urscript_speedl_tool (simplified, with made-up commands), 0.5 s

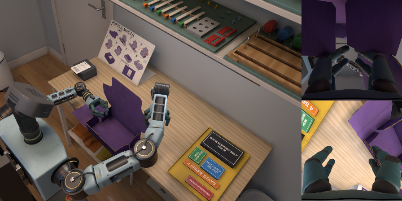R 114 1042 834, -1 100 0, -100 -1 -7, 90, tips 19 -53 131, 19 54 131, -19 53 131, -19 -53 131. L -169 1149 956, 71 12 -69, 70 -1 71, 11, tips 18 14 130, 19 -13 130, -19 -16 130, -19 17 131. Base. Camera 2031, 6 73 68, 100 -8 0

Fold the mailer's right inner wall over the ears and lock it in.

right: speedl(in_tool([-0.085, -0.014, 0.001, 0.00, 0.00, -1.07]), a=5)
right: rq_move(51)
right: set_thumb([0.000, 0.000, 0.000])
right: set_index([0.000, -0.002, -0.001])
right: set_middle([0.000, 0.000, 0.000])
right: set_ring([0.000, 0.000, 0.000])
left: speedl(in_tool([0.000, 0.000, -0.001, 0.00, 0.00, 0.00]), a=5)
left: rq_move(215)
left: set_thumb([0.000, 0.000, 0.000])
left: set_index([0.000, 0.000, 0.000])
left: set_middle([0.000, 0.000, 0.000])
left: set_ring([0.000, 0.000, 0.000])
set_base([0.000, 0.000, 0.000])
